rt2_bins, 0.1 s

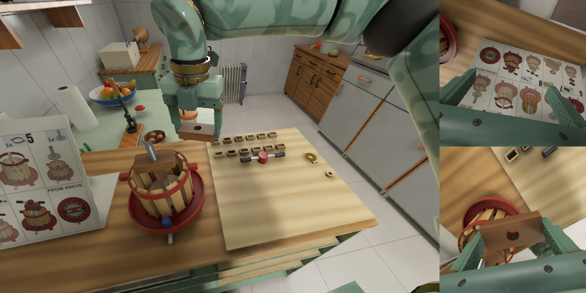R 474 -53 1088, 0 0 -100, -43 -90 0, 83. L 383 356 1142, 17 0 -99, 0 100 0, 110. Base. Head -16 43. Camera 170 -22 1319, 70 -20 -69, -27 -96 0

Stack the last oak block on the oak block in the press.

0 123 143 140 128 128 147 86 128 128 128 128 128 128 0 128 128 128 128 128
